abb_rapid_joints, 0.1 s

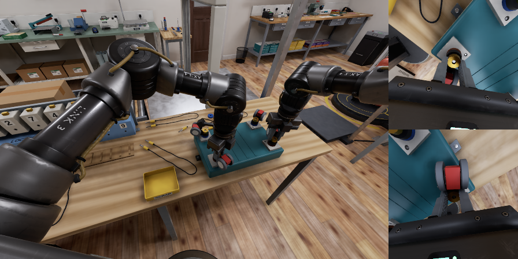R joints 105 20 -126 71 -65 23 -42, 634 -262 108, 0 0 -100, 7 -100 0, 24. L joints 102 -6 -109 85 -71 14 58, 503 -26 108, 0 0 -100, 84 -54 0, 24. Torso joints 703. Base. Camera 132 13 602, 70 11 -70, 16 -99 0
T_ROB_R: MoveAbsJ [105.2,20.0,-126.2,71.1,-64.8,23.3,-42.2], vmax, fine, tool0;
T_ROB_R: g_MoveTo 24.0;
T_ROB_L: MoveAbsJ [102.4,-5.6,-109.2,85.0,-70.7,13.9,58.2], vmax, fine, tool0;
T_ROB_L: g_MoveTo 23.9;
Set_torso [702.8];
Set_base [0.0,0.0,0.0];

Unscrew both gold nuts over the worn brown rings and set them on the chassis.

T_ROB_R: MoveAbsJ [106.4,19.4,-128.6,72.6,-62.5,24.3,-71.2], vmax, fine, tool0;
T_ROB_R: g_MoveTo 0.0;
T_ROB_L: MoveAbsJ [102.2,-5.6,-108.8,84.2,-71.3,13.9,84.2], vmax, fine, tool0;
T_ROB_L: g_MoveTo 0.0;
Set_base [-0.1,0.0,0.0];
